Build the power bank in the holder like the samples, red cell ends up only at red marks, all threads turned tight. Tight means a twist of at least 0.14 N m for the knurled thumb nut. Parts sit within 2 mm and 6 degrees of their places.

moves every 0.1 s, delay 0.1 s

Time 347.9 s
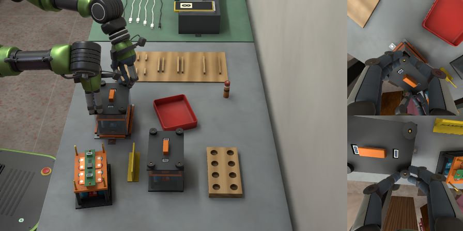C544 R441724488500600500518500402014t500482646i512516647m488512646e358671485 L461724517499600501563501422014t500517646i512487647m488484647e376670576

R500499501500559500500t500506497i500490496m500495498 L498498499500562500500i500509497m500512496
R500498501500568500500t500509496i500488495m500495497 L498498500499572500500t500488495
R500498501501571499500t500511495m500494497 L498498500498576500500t500487494m500512495
R500498500501572498500t500513495i500488495m500494497 L498498500498577501500t500484493i500510496m500513494
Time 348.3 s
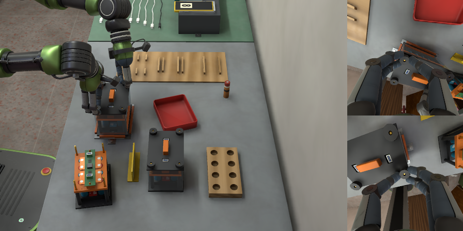C544 R441724488499600499471499404011t500482644i512513646m488508645e351675486 L461724517500600502519502402011t500515644i512489645m488486646e381667576

R501498499500572498500t500515494i500487495m500493497 L498498500499577501500t500482491i500511495m500515493
R501498499500568498500t500508497i500493497m500496498 L497498501499572502500t500490496i500506498m500508497
R501498498500557498500t500501500i500499500m500499500 L497497501499561502500t500499500i500501500m500501500
R500498498500532498500t500499500i500502500m500502500 L497497502499535502500t500501500i500498500m500498500
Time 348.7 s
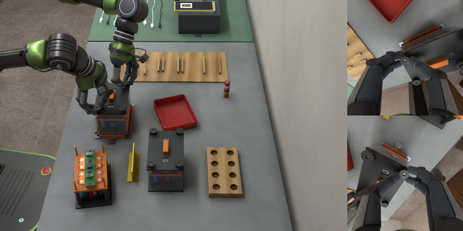C544 R441724488499600500417499444010t500482644i512513646m488507644e340678489 L461724517501600501449502414010t500516644i512490645m488487646e394656571

R500498498500495499500t500498500i500503500m500503500 L498498501500495501500t500502500i500497500m500497500
R499498499499462500500t500497500i500503500m500503500 L498499501500460500500t500503500i500496500m500496500
R499498499499441500500 L499499501500437500500t500503500
R498499501500431499500 L499498501499428500500
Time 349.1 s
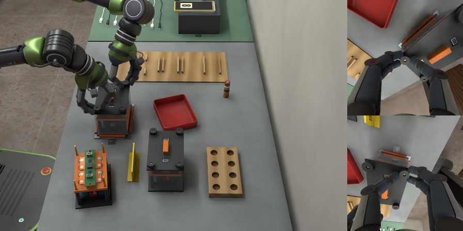C544 R441724488499600500407500463016t500480644i512515646m488511645e339679490 L461724517501600501431501428016t500519645i512487645m488484646e397653569

R499499501501428499500 L499498500499425500500i500496500m500497500
R499499502501427499500t500498501i500496501m500500502 L499498500499424500500t500494501i500503501m500504501
R499498501501427500500 L499498499499423499500t500491501i500503501
R499498501501432500500i500496500 L499498499498428499500t500496500
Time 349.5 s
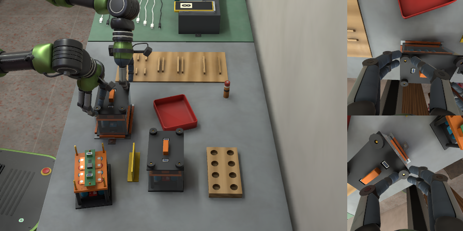C544 R440724487500600499458499409019t500478645i512516646m488511645e348676487 L461724517500600502503502400020t500520645i512484646m488481646e384665575

R499498501501442500500t500502500i500498499m500499500 L500499499498439498500t500499500i500501500m500503500
R499498502501467500500t500510497i500494497m500494497 L500499500498466499500t500493497i500505498m500506498
R500498502501504500500t500517494i500488495m500488495 L499499500499504499500t500486494i500510496m500511495
R500499502500536500500t500521491i500483492m500485493 L498499500500539500500t500482491i500514494m500516493
